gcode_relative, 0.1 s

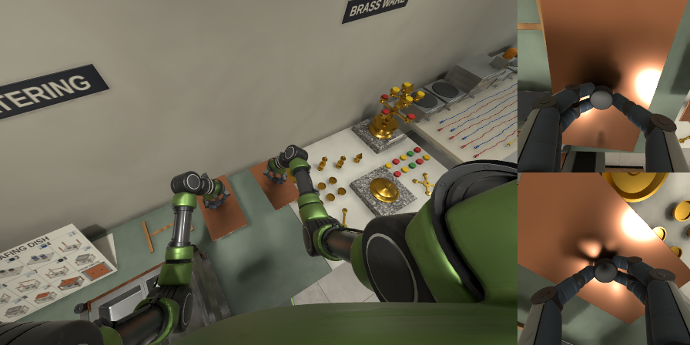R 578 -226 141, 0 0 -100, -50 -87 0, 21, tips 0 -19 144, 12 19 146, -12 19 146. L 490 60 216, 1 0 -100, 21 -98 1, 20, tips 0 18 144, 12 -20 146, -12 -20 146. Base. Camera 102 -18 1026, 51 -13 -85, -25 -97 0

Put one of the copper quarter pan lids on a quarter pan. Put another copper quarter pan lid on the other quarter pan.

T1 G91 G1 X1.0 Y-22.3 Z4.9 A0.1 B-0.1 C1.2 S5.7
T2 G91 G1 X-11.9 Y14.8 Z12.5 A0.0 B0.0 C-2.9 S5.9
